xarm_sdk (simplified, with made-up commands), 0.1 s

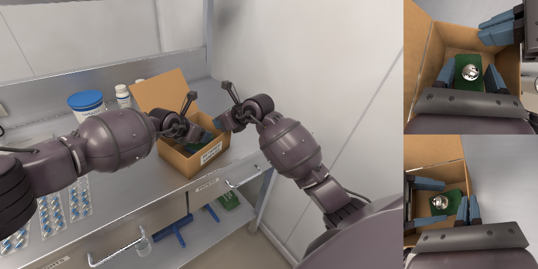R 617 -392 961, 73 20 -65, 26 -97 0, 3. L 621 -317 946, 19 -75 -64, -97 -25 0, 60. Camera 170 -45 1367, 66 -41 -63, -53 -85 0
right.set_servo_cartesian([617.2, -391.6, 961.0, -179.8, -49.4, 14.6])
right.set_gripper_position(24)
left.set_servo_cartesian([620.9, -317.0, 946.3, -179.9, -50.3, -75.8])
left.set_gripper_position(539)

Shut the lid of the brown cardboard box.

right.set_servo_cartesian([617.3, -391.4, 961.7, -179.6, -49.5, 14.5])
right.set_gripper_position(1)
left.set_servo_cartesian([618.2, -302.3, 973.3, -179.9, -50.3, -75.8])
